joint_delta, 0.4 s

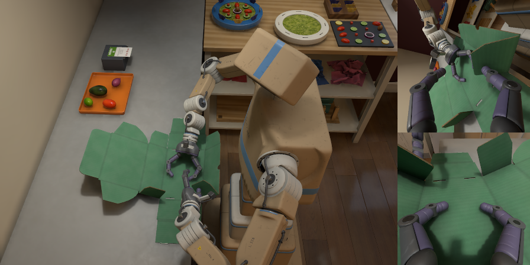R joints 50 33 -83 110 -21 -13 143, 337 37 10, 18 86 -48, 98 -20 0, 58, tips 0 -36 135, 0 39 136. L joints 51 66 -71 126 -31 17 80, 284 109 96, 0 -91 -40, -46 36 -81, 71, tips 0 44 146, 0 -44 147. Torso joints 438. Base. Camera 226 843 1219, 3 -65 -76, -100 -5 0

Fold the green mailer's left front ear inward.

R494496495486497503502506t500496502i500502502 L593328461461343469393499t500499499i500500500 B500500500
